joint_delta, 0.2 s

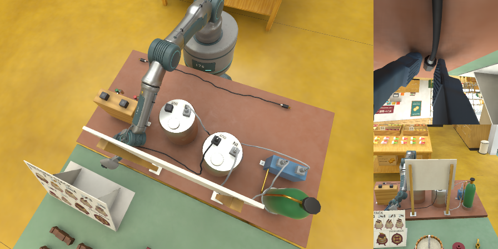R joints 15 73 52 -60 51 120, 765 -375 21, 11 -73 -67, 98 -4 19, 24. Torso joints 120. Base. Camera 889 150 980, -31 -16 -94, -23 97 -9

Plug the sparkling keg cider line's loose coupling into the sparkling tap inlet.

R501499504497496505501 B500500500
